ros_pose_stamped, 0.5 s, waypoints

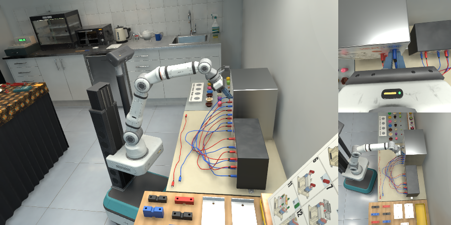R 668 172 280, 55 17 -82, 30 -95 0, 11. Base. Camera 998 -1059 909, -45 75 -49, 88 46 -11
pose: {position: {x: 0.6677, y: 0.1719, z: 0.2795}, orientation: {x: -0.942, y: -0.145, z: -0.300, w: 0.046}}
gripper: {position: 0.0106}
base: {forward: 0.0000, left: 0.0000, turn_left: 0.000}

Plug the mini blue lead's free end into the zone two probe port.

pose: {position: {x: 0.6632, y: 0.1704, z: 0.2832}, orientation: {x: -0.942, y: -0.145, z: -0.299, w: 0.046}}
gripper: {position: 0.0256}
base: {forward: -0.0001, left: 0.0000, turn_left: 0.000}
